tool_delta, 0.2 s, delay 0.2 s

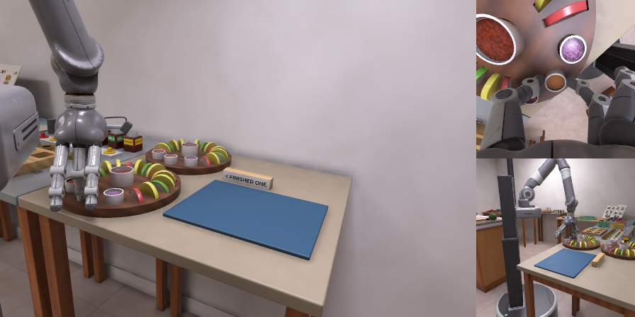R -326 283 630, 1 100 -5, 25 -6 -97, 39, tips 0 -33 176, 30 111 167, 0 30 179, -30 110 167. Base. Camera 333, 2 29 96, 100 -7 0

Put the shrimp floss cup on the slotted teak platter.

R500500500500500500510t500496500i500506495m500505500r500507496 B500500500
